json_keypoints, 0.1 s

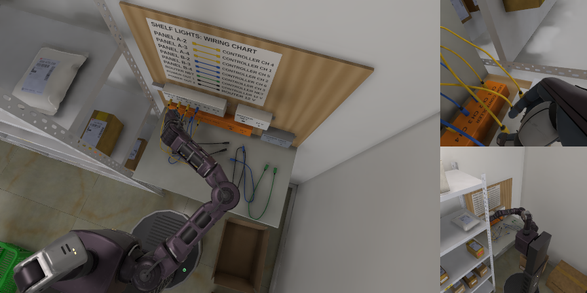R 600 -36 1104, 63 -29 -72, 24 96 -17, 13, tips 13 22 105, 13 57 105, 5 37 61, -8 34 56, -18 33 50. Base. Camera 250 -314 1977, 31 10 -94, 31 -95 1
{"arm": {"points": [525.0, -1.6, 1190.3, 596.5, -51.8, 1106.5, 604.5, -20.6, 1100.9], "thumb": [12.6, 21.5, 104.6], "index": [12.8, 57.0, 105.2], "middle": [5.0, 36.7, 61.4], "ring": [-8.1, 34.2, 55.6], "little": [-17.6, 32.6, 50.0]}, "base": [0.0, 0.0, 0.000]}

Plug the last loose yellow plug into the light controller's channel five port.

{"arm": {"points": [470.8, -18.1, 1192.5, 534.5, -76.3, 1107.4, 547.3, -46.5, 1102.9], "thumb": [13.2, 21.6, 104.5], "index": [12.8, 56.8, 105.1], "middle": [4.7, 36.8, 62.0], "ring": [-8.0, 34.1, 55.5], "little": [-17.4, 32.6, 49.9]}}
